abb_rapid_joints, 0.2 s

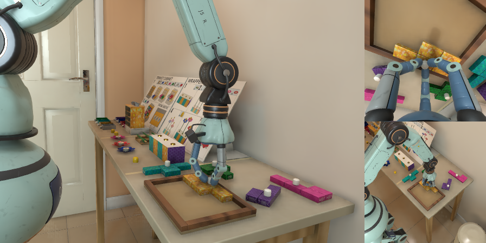R joints 11 33 115 -1 25 -95, 410 -92 36, -3 -3 -100, 8 100 -3, 12, tips 0 -15 146, 12 7 145, -11 7 145. Torso joints 280. Base. Camera 82 -620 285, 41 89 -18, 91 -41 4
MoveAbsJ [10.9,33.0,115.3,-1.1,25.5,-95.4], vmax, fine, tool0;
g_MoveTo 11.8;
Set_thumb [0.0,-14.9,145.6];
Set_index [11.9,6.7,145.0];
Set_middle [-11.4,6.8,145.0];
Set_torso [280.4];
Set_base [0.0,0.0,0.0];

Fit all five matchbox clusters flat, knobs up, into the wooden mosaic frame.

g_MoveTo 17.8;
Set_thumb [0.0,-18.2,145.1];
Set_index [14.9,8.7,144.4];
Set_middle [-14.3,8.8,144.4];
